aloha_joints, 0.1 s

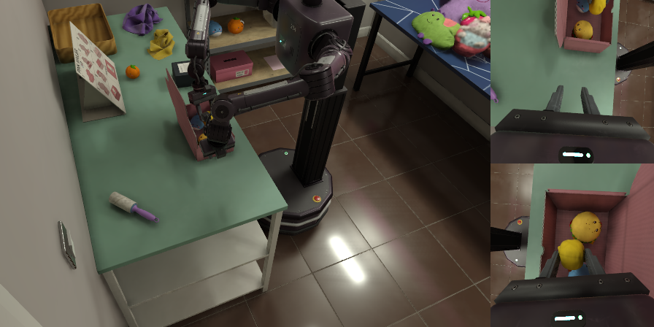R joints 94 27 -112 94 -51 14 -120, 478 -12 888, -7 37 -93, 99 17 -1, 48. L joints 116 45 -133 74 -64 46 -148, 555 296 990, -9 -39 -91, -100 0 9, 34. Torso joints 740. Base. Camera 878 1194 2015, -29 -60 -75, -92 40 4
[2.021, 0.782, -2.314, 1.292, -1.110, 0.811, -2.582, 0.31, 1.645, 0.476, -1.958, 1.640, -0.886, 0.246, -2.103, 0.44, 0.740, 0.000, 0.000, 0.000]

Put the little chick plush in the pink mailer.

[2.022, 0.784, -2.314, 1.292, -1.110, 0.811, -2.584, 0.31, 1.632, 0.476, -1.963, 1.638, -0.874, 0.232, -2.106, 0.43, 0.740, 0.000, 0.000, 0.000]
